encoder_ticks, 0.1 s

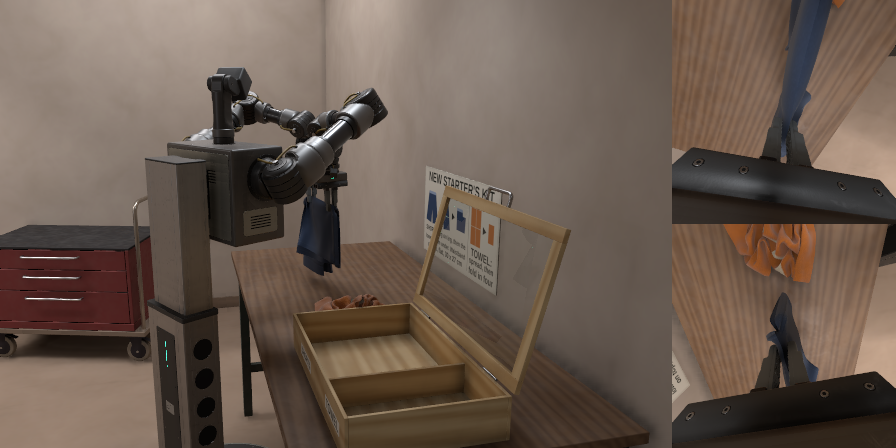R joints 120 3 -106 104 -70 24 122, 464 -21 318, 4 -1 -100, -94 34 -4, 12. L joints 121 20 -115 103 -69 23 61, 529 158 318, 4 -2 -100, -94 35 -4, 8. Torso joints 792. Base. Camera -948 -1541 717, 67 71 -22, 73 -69 -1
3416,2077,839,3230,1257,2319,3431,12,3423,2276,742,3214,1260,2310,2738,8,792,0,0,2048

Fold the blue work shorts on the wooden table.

3475,2114,819,3281,1282,2341,3368,7,3453,2273,787,3274,1247,2314,2883,4,792,0,0,2048
